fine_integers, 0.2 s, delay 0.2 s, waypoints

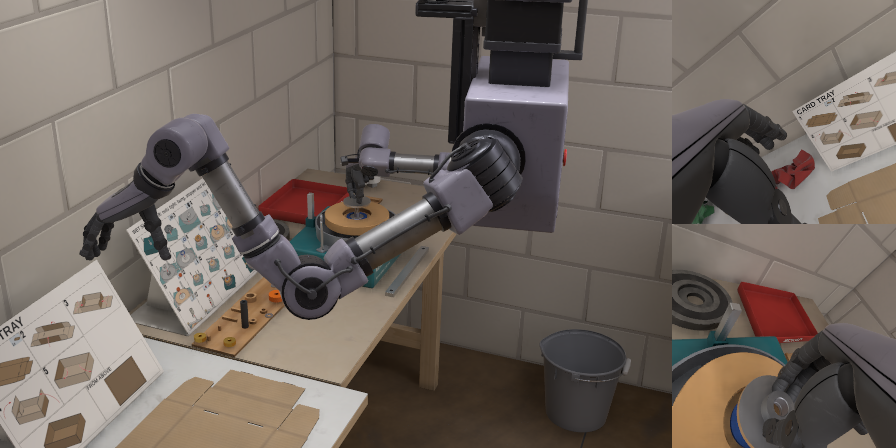R 441 -607 197, 0 0 -100, 52 -85 0, 24, tips 14 25 124, 22 64 125, 5 64 125, -12 43 56, -28 40 51. L 593 425 527, 0 0 -100, -100 0 0, 96, tips 15 12 123, 26 -105 124, 5 -106 125, -16 -106 122, -40 -102 103. Base. Camera -54 1637 1202, 22 -88 -43, -97 -23 -1
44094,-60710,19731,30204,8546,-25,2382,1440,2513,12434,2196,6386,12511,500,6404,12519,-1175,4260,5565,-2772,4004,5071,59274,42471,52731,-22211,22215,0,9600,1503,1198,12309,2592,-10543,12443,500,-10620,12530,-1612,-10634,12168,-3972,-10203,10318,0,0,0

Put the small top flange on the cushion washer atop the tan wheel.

44196,-60804,19026,30222,8515,-4,950,1638,4046,12073,2102,5603,12292,500,5749,12288,-1159,4222,5585,-2741,3972,5092,59259,42472,52678,-22213,22215,-1,9600,1500,1197,12309,2592,-10543,12444,500,-10619,12530,-1612,-10633,12168,-3972,-10202,10318,49,69,-5
